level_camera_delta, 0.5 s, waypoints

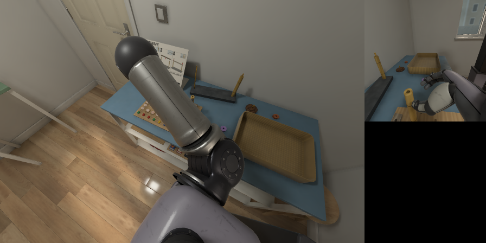R 32 498 458, 52 64 56, 73 0 -68, 36, tips 12 15 104, 20 63 105, 5 64 105, -8 34 55. Base. Head -55 58. Camera 1492, 0 85 53, 100 0 0

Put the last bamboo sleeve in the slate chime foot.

R525533525501500500500t500500500i500501499m500500500r500500499 B500500500
